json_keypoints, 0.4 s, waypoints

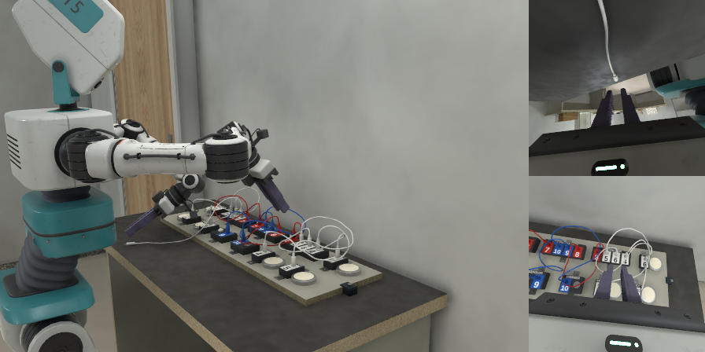R 554 -234 180, 58 -1 -82, 0 -100 2, 18. L 273 217 53, -73 38 -57, -47 -88 0, 19. Base. Camera -234 -1322 554, 55 81 -21, 82 -56 -3
{"right": {"points": [484.7, -232.6, 277.8, 554.1, -215.1, 179.6, 554.0, -253.6, 180.2]}, "left": {"points": [360.4, 170.7, 121.7, 264.0, 199.2, 53.2, 282.4, 233.9, 53.0]}, "base": [0.0, 0.0, 0.000]}

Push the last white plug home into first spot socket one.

{"right": {"points": [484.9, -232.8, 277.8, 554.3, -215.3, 179.6, 554.2, -253.8, 180.2]}, "left": {"points": [365.8, 171.3, 87.9, 268.7, 195.5, 18.7, 285.5, 231.0, 18.8]}}
